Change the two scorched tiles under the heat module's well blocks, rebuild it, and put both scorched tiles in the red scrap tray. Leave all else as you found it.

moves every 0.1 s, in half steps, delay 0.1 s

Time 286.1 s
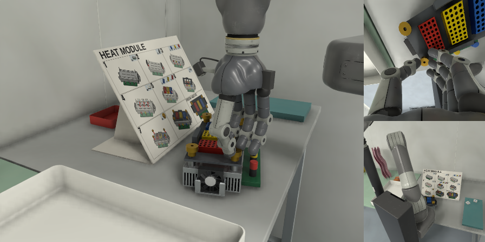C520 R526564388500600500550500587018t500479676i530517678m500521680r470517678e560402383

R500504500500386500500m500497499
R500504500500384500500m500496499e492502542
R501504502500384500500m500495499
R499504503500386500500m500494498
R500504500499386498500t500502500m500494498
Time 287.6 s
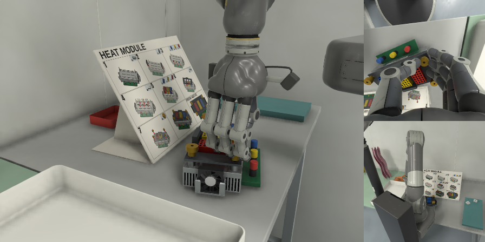C520 R526564388500600500457500410017t500479676i530517678m500519678r470517678e559404410

R498504501500384500500m500490497
R497504499498386501500
R498504501498388501500
R498504501500394500500t500506498m500490496
R498500501500432500500
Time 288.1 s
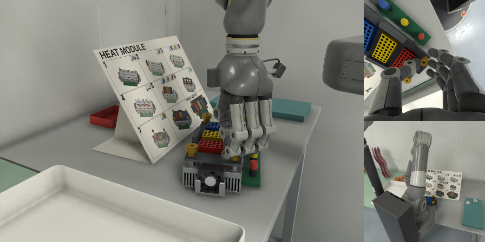C520 R526564388500600500557500418017t500479676i530517678m500519678r470517678e558407420

R497496499500474500500m500489496
R498492501t500506498
R498486501
hold
R498496501t500498500
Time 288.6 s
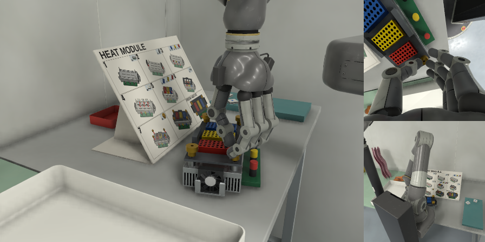C520 R526562388500600500566500424004t500484675i530517678m500511676r470517678e560406421

Rt500497501m500501501
Rt500496501m500507503
Rm500508503
R501496502m500506502
R500492500
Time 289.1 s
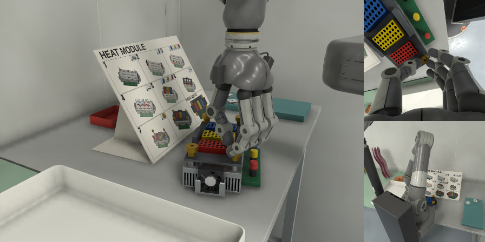C520 R525561388500600500566500424012t500481675i530517678m500516678r470517678e561406421

hold
R500498500
hold
hold
Ri500501500r500501500
Rt500491504i500514504m500509503r500514504
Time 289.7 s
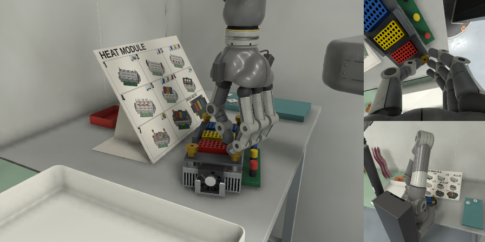C520 R526560388500600500566500425013t500481675i530517678m500517678r470517678e562406421

Rt500468508i500541507m500532507r500541507
Rt500444505i500575498m500555504r500575498
Rt500437497i500582483m500560497r500582483
Rt500452493i500566474m500545493r500566474
Ri500537478r500537478
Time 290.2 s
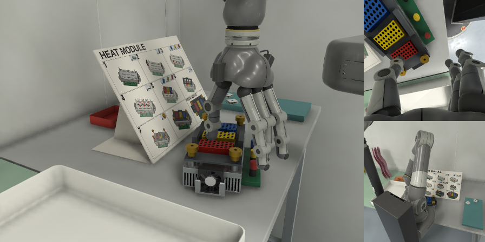C520 R526560388500600500566500425138t500419680i530606671m500581681r470606671e562406421

Rt500487495i500518487r500518487
Rt500494498i500508493r500508493
R500498500500502500500t500501499m500497500
R500492500500520500500t500511500m500488500
R500486500500544500500
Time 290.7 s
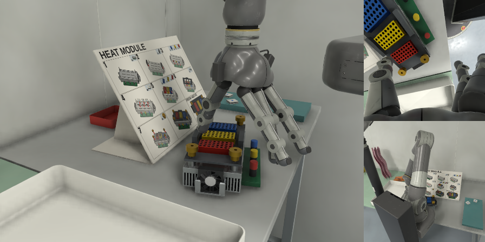C520 R525560388500600500561500421150t500412677i530624657m500585679r470624657e562405421

R500488500500570500500t500510499m500490499
R500490500500588500500t500508499m500490499
R500492500500598500500t500507500m500489500
R500494500500600500500t500507500m500488500
R500496500500602500500t500507499m500488500
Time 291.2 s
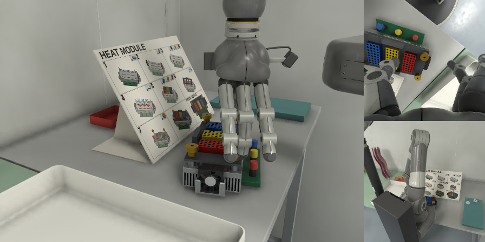C520 R525557388500600500482500402119t500425676i530625657m500567678r470625657e566401413

R501498502500602500500t500507499m500488500
R500498500500602500500t500508499m500488500
R500498500500602500500t500508500m500488500
R500498500500600500500t500509500m500488500
R500498500501600502500t500509500m500488500
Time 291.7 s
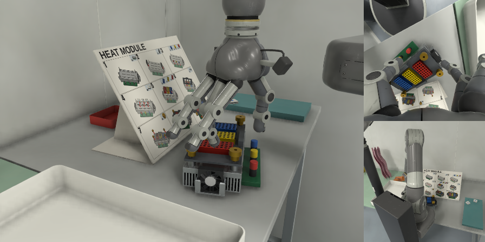C520 R525556388501600500408500461090t500436676i530625657m500549678r470625657e567399405

R500498500501600502500t500510500m500488500
R502500499500602500500t500510500m500488500
R500500500500602500500t500510500m500488500
R500500500500602500500t500511500m500495500
R500500500500600500500t500512500m500495500
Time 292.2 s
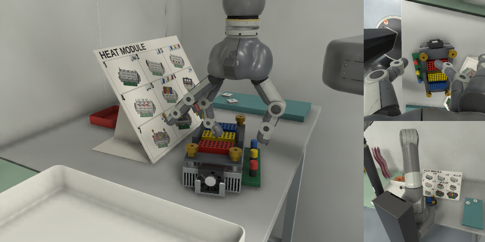C520 R525556388500600500417500555060t500449676i530625657m500533678r470625657e567398398

R500500500500600500500t500512500m500496500
R500498500500602500500t500512500
R500500500501602502500t500512500
R500500500501600502500t500503500i500499501m500494499r500499501
R500500500500600500500t500512497i500496503m500480494r500496503
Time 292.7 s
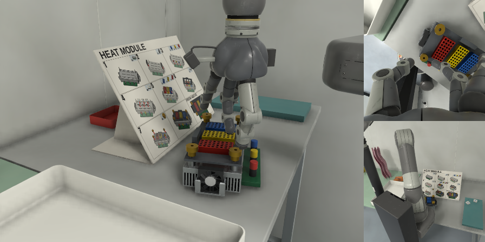C520 R525556388500600500500500600040t500465676i530625657m500528678r470625657e568398391

R500500500500602500500t500502500i500500501m500499500r500500501
R501502502500602500500t500503500m500506501
R502502499500602500500t500500501
R500500500500600500500e500502482
R500500500500600500500
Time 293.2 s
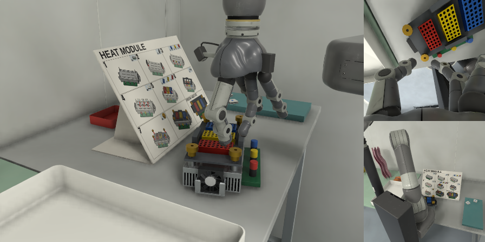C520 R525556388500600500583500555036t500468676i530624657m500528678r470624657e568398385

R500502500500602500500
R500502500500600500500
R500504500500594500500
R501506502502576499500
R500508500502554499500
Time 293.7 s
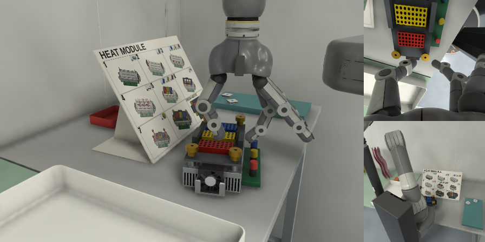C520 R525557388500600500595500469037t500469676i530624657m500529678r470624657e567400378

R497506499500528500500
R500502500500508500500
hold
hold
R500500500
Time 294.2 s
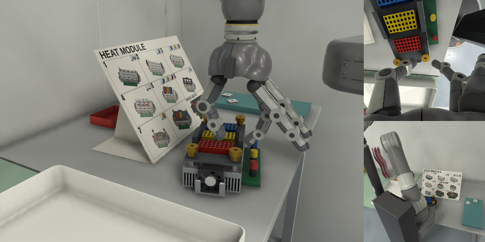C520 R525558388500600500590500457037t500469676i530624657m500529678r470624657e567401374

hold
hold
hold
R503520501e482512487
R504538500500502500500e464522482
R502538499e462522488
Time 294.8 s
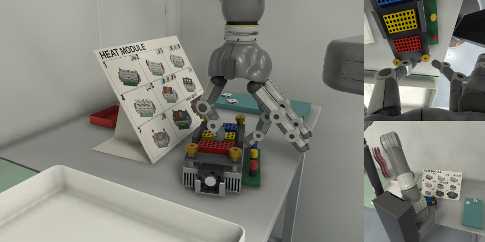C520 R526561388500600500590500457037t500469676i530624657m500529678r470624657e563403371

R500528500e470516495
R501514502e484508499
Re496502502
hold
R502500499
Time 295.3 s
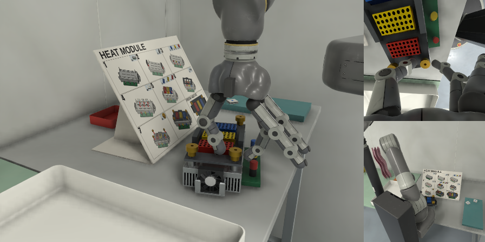C520 R525566388500600500590500457037t500469676i530624657m500529678r470624657e559406371

Rt500504500m500497500
R500500500t500511500m500489500
Rt500511500
Rt500501500m500498500
Rt500503498i500497502m500494497r500497502
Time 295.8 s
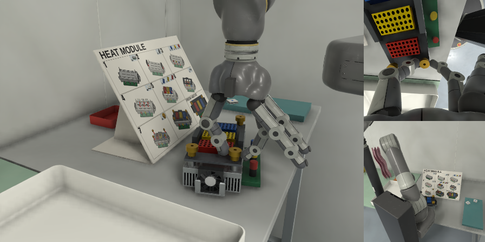C520 R526566388500600500590500457023t500476676i530624657m500522678r470624657e559406371

Rt500507497i500493506m500487495r500493506
R500500500500492500500t500510496i500493506m500484494r500493506
R500498500500454500500i500492506m500486495r500492506
R500498500500416500500t500510497i500492506m500485495r500492506
R501498502500400500500i500492506r500492506
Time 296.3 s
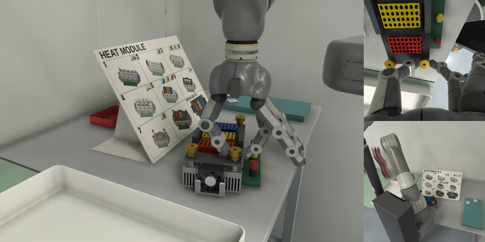C520 R526566388500600500599500489020t500477675i530614665m500521677r470614665e559405374

R500498500500396500500i500492505r500492505
R500498500498396501500i500492505r500492505
R500498500498404501500i500493504r500493504
R498490501500442500500i500492504r500492504
R500482500
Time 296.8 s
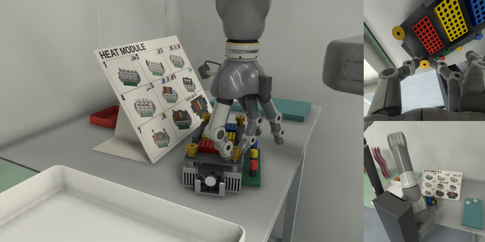C520 R526565388500600500573500568020t500478675i530603672m500521677r470603672e559403382

R502472499i500494503r500494503
R501468502i500494503m500484494r500494503
R501480502500500500500
R500494500
hold
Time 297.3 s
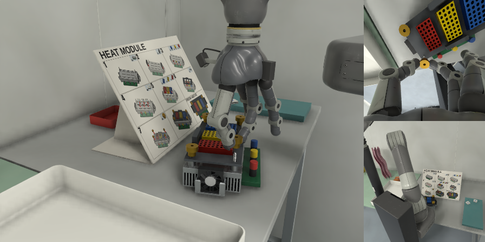C520 R526560388500600500573500569020t500478675i530595676m500521677r470595676e565400381

hold
R500494482500512500500
R497492459500528500500
R496504435500544500500
R496524421500554500500
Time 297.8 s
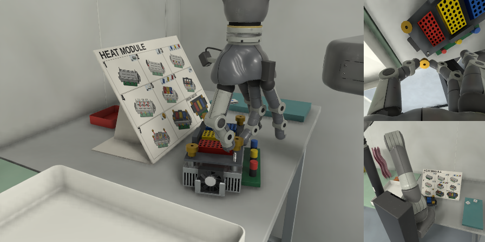C520 R525559380500600500585500553020t500478675i530595676m500521677r470595676e567400375

R497550428500550500500
R497570441500540500500
R498582465500524500500
R498582483498512501500
R502564495
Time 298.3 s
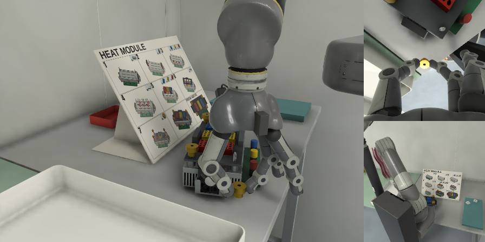C520 R525578366500600501597499523020t500478675i530595677m500521677r470595677e550414363

R500542500
R501520502
R503506501
R501500502
hold
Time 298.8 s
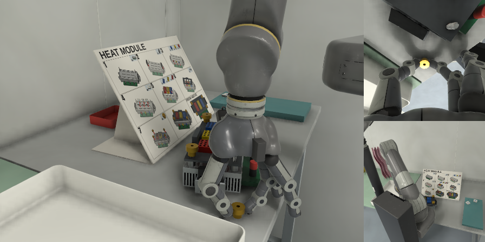C520 R525584366500600500597500523020t500478675i530595677m500521677r470595677e544418365

Rt500507498m500488496
Rt500502499m500496499
Rt500499500m500501500
Rt500498500m500502500
Rt500497500m500503500
Rt500496500m500504500
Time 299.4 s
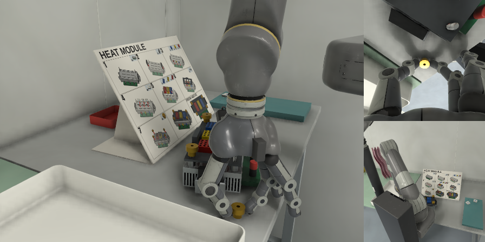C520 R525584366500600500597500523024t500476675i530595677m500523678r470595677e544418366

Rt500494500i500515492m500505500r500515492
Ri500519489r500519489
Ri500519489m500503500r500519489
Ri500516489r500516489
Ri500512491r500512491
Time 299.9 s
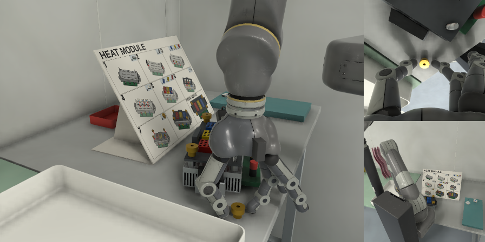C520 R525584366500600500597500523035t500470675i530614666m500528678r470614666e544418366

Ri500508493r500508493
hold
Ri500503497r500503497
Ri500503497r500503497
Ri500504496r500504496
R500498500
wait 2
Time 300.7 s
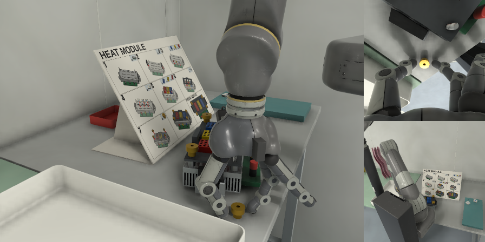C520 R525584366500600500597500523036t500469675i530622660m500529678r470622660e544418366

hold
R500480500
R500456500
R499434503500494500500e564452494
R494420510500484500500
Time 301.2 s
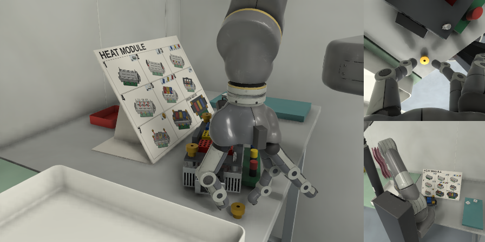C520 R525575366500600500597500525036t500469675i530622660m500529678r470622660e553411365

R483414524500460500500
R472418537502434499500
R464440548502414499500
R458464555502404499500
R456484556502402499500
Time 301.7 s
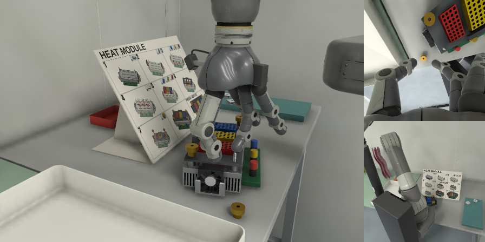C520 R517557376500600500562500579036t500469675i530622660m500529678r470622660e565401376

R460496554500404500500
R460500554500404500500
R460500554500404500500
R466504544500420500500
R476512532500442500500
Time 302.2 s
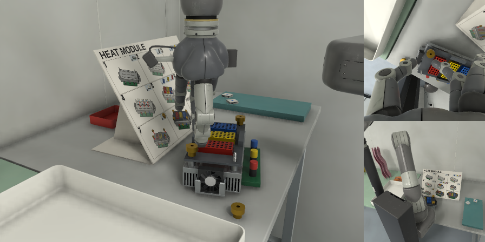C520 R506557390500600500478500598036t500469675i530622660m500529678r470622660e558403389

R487512518500466500500
hold
hold
hold
hold
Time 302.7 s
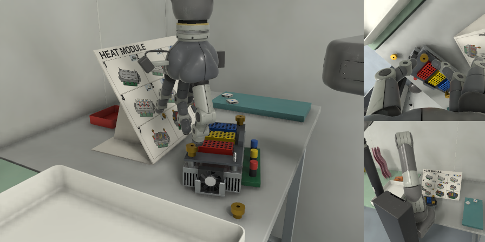C520 R504558393500600500464500593036t500469675i530622660m500529678r470622660e555405392

hold
hold
R500518500
R500538500
R500540500
